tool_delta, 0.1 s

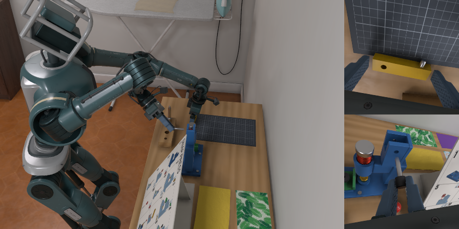R 0 967 1165, 65 62 -44, -11 -50 -86, 15. L 106 1149 1447, -18 98 6, -25 1 -97, 103. Base. Camera 1173, 0 61 79, 100 -1 0

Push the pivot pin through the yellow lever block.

R500500500500500500485 L500500502
